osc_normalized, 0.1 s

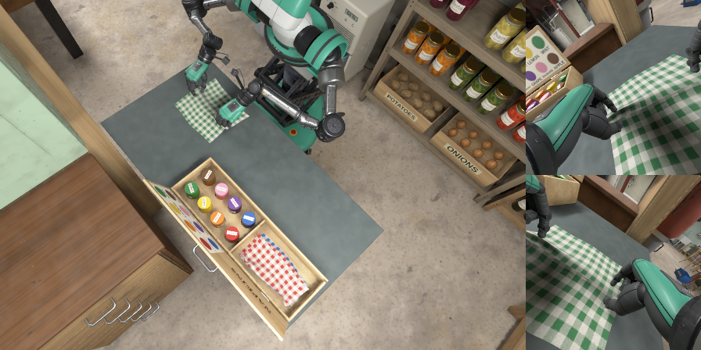R 532 -102 21, 17 14 -97, 98 1 18, 13, tips 15 27 124, 15 67 125, 6 43 74, -10 40 66, -22 39 60. L 549 83 29, 16 -15 -97, -98 5 -17, 9, tips 16 -30 124, 16 -64 125, 7 -44 74, -10 -40 66, -21 -39 59. Base. Camera 973 692 1264, -29 -24 -93, -73 68 5

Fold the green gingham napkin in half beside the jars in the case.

[-0.009, 0.002, -0.003, 0.004, 0.037, 0.007, 0.80, 0.000, 0.008, -0.003, 0.000, -0.006, 0.000, 0.000, 0.000, 0.000, 0.000, 0.000, 0.000, 0.000, 0.000, 0.000, -0.014, 0.003, -0.004, 0.002, 0.029, 0.002, 0.90, 0.000, -0.037, -0.012, 0.005, 0.032, -0.011, 0.000, 0.000, 0.000, 0.000, 0.000, 0.000, 0.000, 0.000, 0.000, 0.000, 0.000, 0.000]
